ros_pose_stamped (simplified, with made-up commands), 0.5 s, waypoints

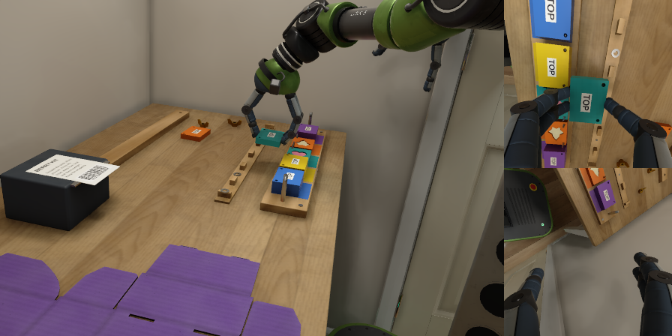R 230 -225 207, 41 0 -91, 91 0 41, 126, tips 0 -75 146, 12 74 147, -12 74 147. L 367 124 79, 1 1 -100, 91 42 1, 45, tips 0 30 145, 12 -31 147, -12 -31 147. Base. Camera -105 880 373, 52 -76 -39, -80 -59 9
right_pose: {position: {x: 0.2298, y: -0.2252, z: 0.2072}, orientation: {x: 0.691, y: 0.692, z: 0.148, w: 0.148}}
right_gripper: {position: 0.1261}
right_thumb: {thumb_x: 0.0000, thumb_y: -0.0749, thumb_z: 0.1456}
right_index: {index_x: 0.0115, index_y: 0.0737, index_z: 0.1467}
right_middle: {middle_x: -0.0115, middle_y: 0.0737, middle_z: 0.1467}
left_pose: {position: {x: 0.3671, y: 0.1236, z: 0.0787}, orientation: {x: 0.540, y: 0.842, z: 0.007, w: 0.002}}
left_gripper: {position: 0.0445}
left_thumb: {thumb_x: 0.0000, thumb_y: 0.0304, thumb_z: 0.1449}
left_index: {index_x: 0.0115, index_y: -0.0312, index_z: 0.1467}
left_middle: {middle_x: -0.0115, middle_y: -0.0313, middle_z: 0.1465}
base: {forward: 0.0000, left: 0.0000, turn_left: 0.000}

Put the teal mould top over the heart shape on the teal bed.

right_pose: {position: {x: 0.2302, y: -0.2252, z: 0.2071}, orientation: {x: 0.691, y: 0.692, z: 0.148, w: 0.148}}
right_index: {index_x: 0.0115, index_y: 0.0736, index_z: 0.1468}
right_middle: {middle_x: -0.0115, middle_y: 0.0736, middle_z: 0.1468}
left_pose: {position: {x: 0.3272, y: 0.0620, z: 0.0627}, orientation: {x: 0.549, y: 0.836, z: 0.000, w: 0.002}}
left_gripper: {position: 0.0298}
left_thumb: {thumb_x: 0.0000, thumb_y: 0.0155, thumb_z: 0.1409}
left_index: {index_x: 0.0115, index_y: -0.0173, index_z: 0.1437}
left_middle: {middle_x: -0.0115, middle_y: -0.0173, middle_z: 0.1435}
